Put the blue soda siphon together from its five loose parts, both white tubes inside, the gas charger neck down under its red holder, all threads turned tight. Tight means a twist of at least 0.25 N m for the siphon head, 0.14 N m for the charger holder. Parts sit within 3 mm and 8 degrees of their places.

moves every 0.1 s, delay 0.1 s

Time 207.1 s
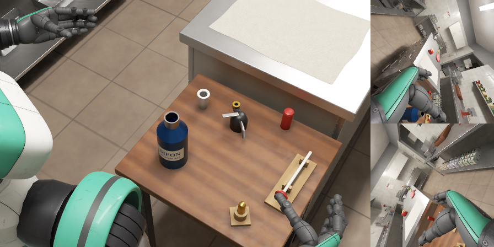C553 R555703357490505599596526509096t515488623i521606624m504606625r487607622l472604602e485762324 L438688460596494472471470409096t515512623i521394624m504394625r487393622l472396602e348750412

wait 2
Ri501500500r500489501l500498501
Ri502500500m501500500r500458494l502476507
Ri502500500m502500500r502437467l506446496
Rm502500500r503450448l507440468
Rl505463455
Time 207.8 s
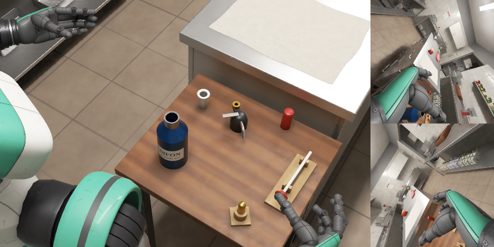C553 R555703357490505599596526509096t515488623i523605624m505606625r488561613l474576609e485762324 L438688460596494472471470409096t515512623i521394624m504394625r487393622l472396602e348750412

Rl501489465
Rl500500486
Ri500498501r500501495l500501494
R497503508498498499500t500506501i500491501m500494500
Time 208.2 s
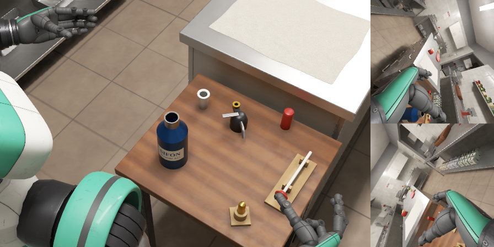C553 R555703357490505599596526508096t515488623i523606624m506606625r490539571l478538563e485762324 L438688460596494472471470409096t515512623i521394624m504394625r487393622l472396602e348750412

R493508520496495498500t500511501i500486501m500488500
R487515537492491497500t500512501i501488500m500488500
R482522552489487495500t500513500i501490500m500488500
R479525561488485494500t500512500i500496500m500488500
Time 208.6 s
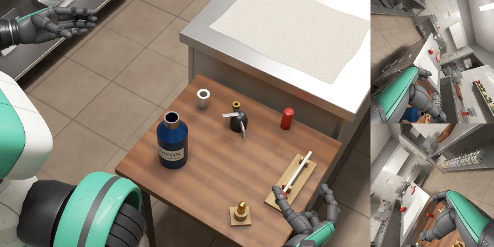C553 R552707366483512598596524514081t515498624i523592626m506596625r490540566l479539560e483762324 L438688460596494472471470409096t515512623i521394624m504394625r487393622l472396602e348750411

R478525563488484493500t500506500i500496500m500495500
R477525564488484492500t500505500i500496500m500495500
R478525564488485491500t500507500i500497500r500500499l500500499e511496490
R477525564489485491500t501522498i499491500m500490499r500500497l500500498e518494489
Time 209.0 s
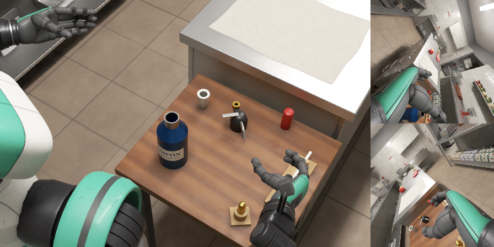C553 R542718392464531588593518532062t515508624i524585626m506586625r490540566l479539560e481763325 L438688460596494472471470409096t515512623i521394624m504394625r487393622l472396602e348750411

R477526564489485491500t500505500i500497500m500497500r500500499l501500500
R477526564490485490500t500493500i500501500m500502500r500500501
R477526564491485489500l500500501
R476526565491485489500t500493500
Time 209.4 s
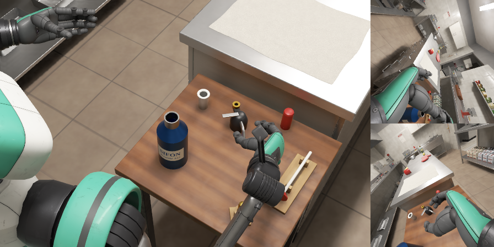C553 R534728415452547574587514547045t515520624i523580626m506580625r490540565l479539559e490760325 L438688460596494472471470409096t515512623i521394624m504394625r487393622l472396602e348751412

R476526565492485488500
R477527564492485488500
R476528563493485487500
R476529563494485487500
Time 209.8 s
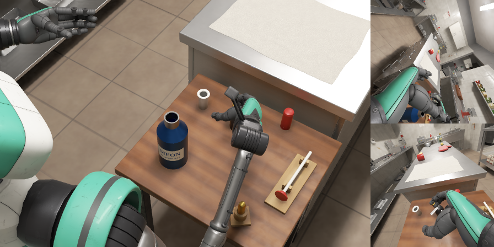C553 R522742445446566552574507567058t515511624i524583626m506584625r490540566l478539559e501756338 L438688460596494472471470409096t515512623i521394624m504394625r487393622l472396602e348751412

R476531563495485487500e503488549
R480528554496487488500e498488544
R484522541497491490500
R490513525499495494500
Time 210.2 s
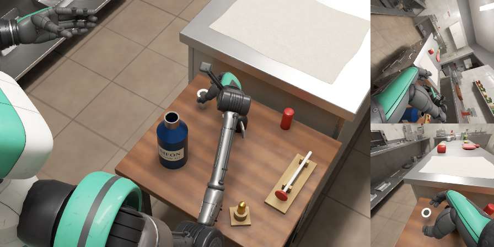C553 R513755470449579534558502581058t515511624i524583626m506584625r490540566l478539559e504751357 L438688460596494472471470409096t515512623i521394624m504394625r487393622l472396602e348751412

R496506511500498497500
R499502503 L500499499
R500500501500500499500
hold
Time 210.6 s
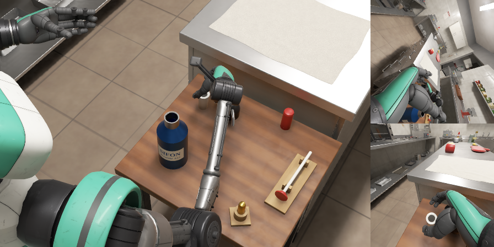C553 R511759476452582531554500584058t515511624i524583626m506584625r490540566l478539559e503749363 L438688460596494472471470409096t515512623i521394624m504394625r487393622l472396602e348750412

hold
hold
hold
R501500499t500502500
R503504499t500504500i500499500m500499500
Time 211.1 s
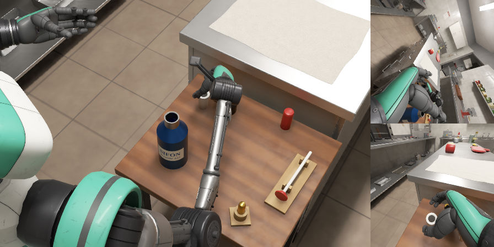C553 R511759477453583531554500584058t515511624i524583626m506584625r490540566l478539559e503749363 L438688460596494472471470409096t515512623i521394624m504394625r487393622l472396602e348750412

R504508499t501516498i500493499m500493499r500500498l501500499
R503513499t500503500i500499500m500499500r499500500l501500500
R502515499t500512498i500493499m500493499r500500499l500500499
R500514499t499493501i500501500m500501501r500500501l500500501
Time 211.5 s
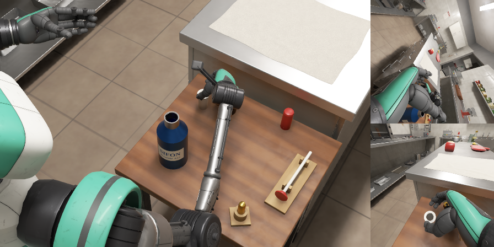C553 R512763476453583531554500584045t516520624i524580625m506580625r490540565l479539559e503749362 L438688460596494472471470409096t515512623i521394624m504394625r487393622l472396602e348750412

R500511500
R500506500
Rt500496500
hold
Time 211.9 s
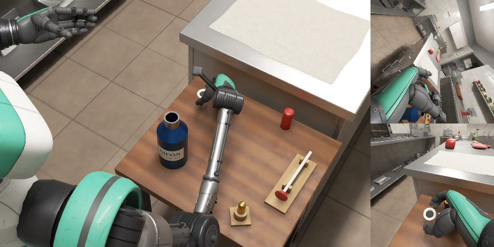C553 R512767476453583531554500584051t515514624i524580625m506580626r490540566l479539560e502750361 L438688460596494472471470409096t515512623i521394624m504394625r487393622l472396602e348750412

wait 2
Rt500506500i500495500m500494499
Rt500512500i500489500m500488499
Rt500512500i500488500m500488500
Rt500511500i500488500m500489500
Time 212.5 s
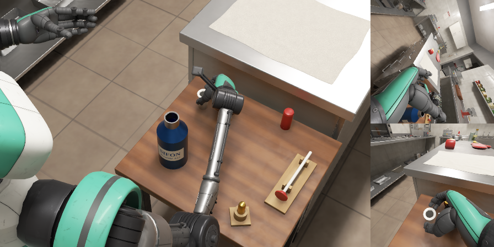C553 R512767476453583531554500584036t515521624i524572625m506572625r490540566l479539560e502750361 L438688460596494472471470409096t515512623i521394624m504394625r487393622l472396602e348750412

Rt500503500i500494500m500489500
Rt501502499i499499499m500501499l500500499
Rt502507498i499498499m500502499r500500498l500500498
Ri499499499m500504499r500500497l501500497
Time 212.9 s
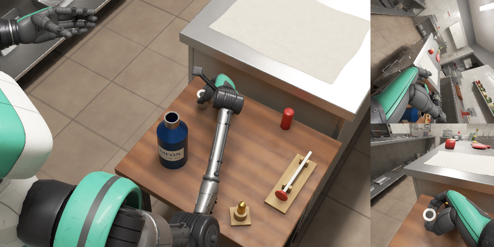C553 R512767476453583531554500584030t515523624i524569626m506565625r490540566l479539559e502750361 L438688460596494472471470409096t515512623i521394624m504394625r487393622l472396602e348750412

R500496500t501507499i500495499m500498500r500500497
R500488500i499493499r500500497l501501497
R498472497500499500500r500500497
R496453492499496499500t500502500i499496499r500500497l500500498
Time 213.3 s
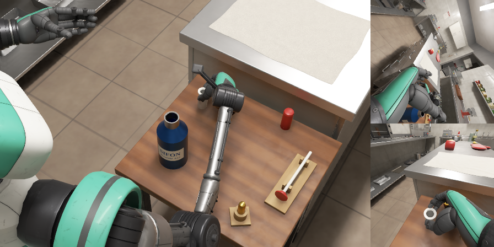C553 R512764476453583531554500584026t515526624i524569626m506565625r490540562l479540556e502750361 L438688460596494472471470409096t515512623i521394624m504394625r487393622l472396602e348750412

R493441486499493498500t500503500i500496499r500501498l500501498
R490437479499492498500t500505499
R487439473498491498500t501506498i500496499r500501499
R485441468498491498500t501507498i499495499m500499499r500501498l500500499
